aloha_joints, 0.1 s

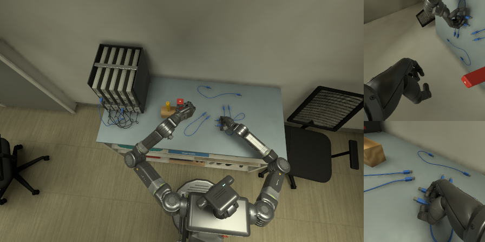R joints 73 32 -70 89 55 -54 55, 604 -50 13, -6 39 -92, 99 15 0, 12, tips 17 28 106, 18 66 107, 6 44 75, -10 40 66, -21 39 60. L joints 80 49 -32 113 67 -67 -56, 581 208 360, 92 11 -37, -12 99 0, 11, tips 18 -28 106, 18 -66 108, 6 -43 74, -10 -40 66, -21 -39 60. Torso joints 195. Base. Camera 99 184 1354, 35 3 -93, 10 -99 1
[1.389, 0.859, -0.554, 1.974, 1.163, -1.166, -0.970, 0.12, 0.018, -0.028, 0.106, 0.018, -0.066, 0.108, 0.006, -0.043, 0.074, -0.010, -0.040, 0.066, -0.021, -0.039, 0.060, 1.266, 0.565, -1.219, 1.560, 0.958, -0.943, 0.968, 0.12, 0.017, 0.028, 0.106, 0.018, 0.066, 0.107, 0.006, 0.044, 0.075, -0.010, 0.040, 0.066, -0.021, 0.039, 0.060, 0.195, 0.000, 0.000, 0.000]

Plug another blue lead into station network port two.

[1.388, 0.858, -0.555, 1.973, 1.162, -1.165, -0.970, 0.12, 0.018, -0.028, 0.106, 0.018, -0.065, 0.108, 0.007, -0.043, 0.075, -0.010, -0.040, 0.066, -0.021, -0.039, 0.060, 1.244, 0.557, -1.223, 1.550, 0.934, -0.921, 0.981, 0.12, 0.017, 0.028, 0.106, 0.018, 0.066, 0.108, 0.006, 0.044, 0.075, -0.010, 0.040, 0.066, -0.021, 0.039, 0.059, 0.195, 0.000, 0.000, 0.000]
